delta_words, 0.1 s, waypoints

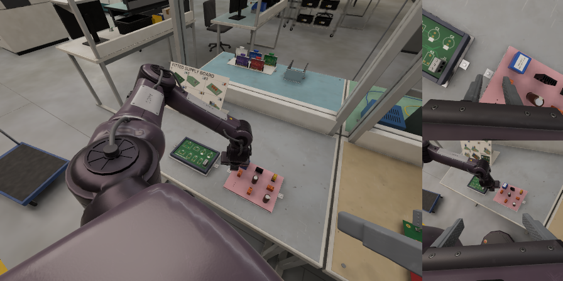R 208 209 57, -23 74 64, 97 22 9, 110. L 98 652 431, 4 92 39, 99 1 -11, 37. Base. Camera 741, 0 75 66, 100 0 0

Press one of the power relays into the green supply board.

R right 0 tipaway 0 L right 25 down 7 near 9 cw 15
